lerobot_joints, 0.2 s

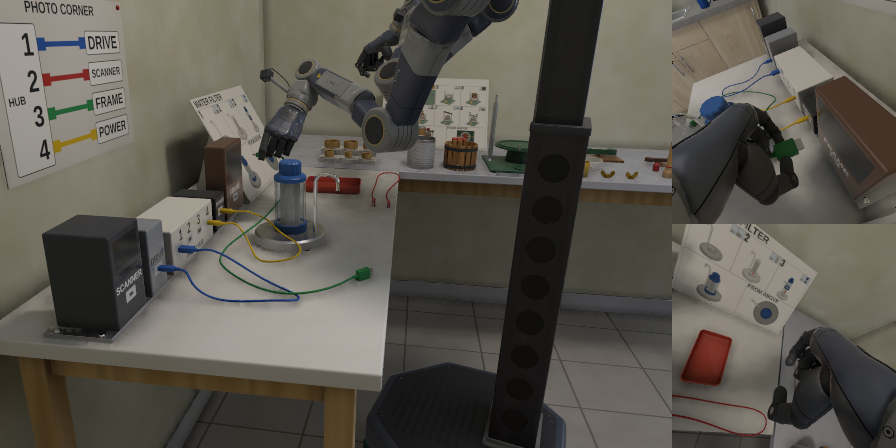R joints -34 51 68 131 -27 -116 -58, 393 -282 309, 0 0 -100, 100 0 0, 17, tips 17 24 106, 17 70 107, 6 44 74, -10 40 66, -21 39 60. L joints -24 30 -7 73 -40 -111 128, 515 141 145, 37 10 -93, 24 -97 -1, 7, tips 18 -31 106, 18 -61 108, 6 -45 63, -10 -43 56, -22 -42 51. Torso joints 665. Base. Camera -127 1227 433, 36 -87 -33, -92 -39 2
{"right_j1.pos": -33.6, "right_j2.pos": 51.0, "right_j3.pos": 67.6, "right_j4.pos": 130.5, "right_j5.pos": -27.0, "right_j6.pos": -115.6, "right_j7.pos": -57.9, "right_grip.pos": 18, "right_thumb_x.pos": 16.8, "right_thumb_y.pos": 24.2, "right_thumb_z.pos": 106.4, "right_index_x.pos": 17.1, "right_index_y.pos": 69.8, "right_index_z.pos": 107.3, "right_middle_x.pos": 6.0, "right_middle_y.pos": 43.6, "right_middle_z.pos": 74.5, "right_ring_x.pos": -9.9, "right_ring_y.pos": 40.3, "right_ring_z.pos": 66.4, "right_little_x.pos": -21.0, "right_little_y.pos": 39.4, "right_little_z.pos": 59.9, "left_j1.pos": -24.2, "left_j2.pos": 30.2, "left_j3.pos": -6.6, "left_j4.pos": 72.6, "left_j5.pos": -40.5, "left_j6.pos": -111.3, "left_j7.pos": 128.4, "left_grip.pos": 7, "left_thumb_x.pos": 18.1, "left_thumb_y.pos": -31.4, "left_thumb_z.pos": 105.7, "left_index_x.pos": 17.9, "left_index_y.pos": -61.4, "left_index_z.pos": 107.6, "left_middle_x.pos": 6.1, "left_middle_y.pos": -44.8, "left_middle_z.pos": 63.2, "left_ring_x.pos": -10.0, "left_ring_y.pos": -43.2, "left_ring_z.pos": 56.2, "left_little_x.pos": -22.3, "left_little_y.pos": -41.7, "left_little_z.pos": 51.3, "t1.pos": 665.2, "forward.pos": 0.0, "left.pos": 0.0, "turn_left.pos": 0.0}

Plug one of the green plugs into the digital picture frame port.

{"right_j1.pos": -33.5, "right_j2.pos": 51.0, "right_j3.pos": 67.7, "right_j4.pos": 130.4, "right_j5.pos": -27.0, "right_j6.pos": -115.7, "right_j7.pos": -58.0, "right_grip.pos": 18, "right_thumb_x.pos": 16.6, "right_thumb_y.pos": 24.4, "right_thumb_z.pos": 106.6, "right_index_x.pos": 16.9, "right_index_y.pos": 69.0, "right_index_z.pos": 107.3, "right_middle_x.pos": 6.0, "right_middle_y.pos": 43.7, "right_middle_z.pos": 73.8, "right_ring_x.pos": -9.3, "right_ring_y.pos": 40.3, "right_ring_z.pos": 66.0, "right_little_x.pos": -21.5, "right_little_y.pos": 39.5, "right_little_z.pos": 60.1, "left_j1.pos": -25.2, "left_j2.pos": 28.8, "left_j3.pos": -5.5, "left_j4.pos": 64.9, "left_j5.pos": -38.5, "left_j6.pos": -104.8, "left_j7.pos": 135.5, "left_grip.pos": 0, "left_thumb_x.pos": 19.7, "left_thumb_y.pos": -46.7, "left_thumb_z.pos": 98.7, "left_index_x.pos": 21.6, "left_index_y.pos": -43.5, "left_index_z.pos": 96.9, "left_middle_x.pos": 6.1, "left_middle_y.pos": -44.8, "left_middle_z.pos": 63.1, "left_ring_x.pos": -10.1, "left_ring_y.pos": -43.3, "left_ring_z.pos": 55.9, "left_little_x.pos": -22.0, "left_little_y.pos": -41.8, "left_little_z.pos": 51.4, "t1.pos": 665.3, "forward.pos": 0.0, "left.pos": 0.1, "turn_left.pos": 0.0}
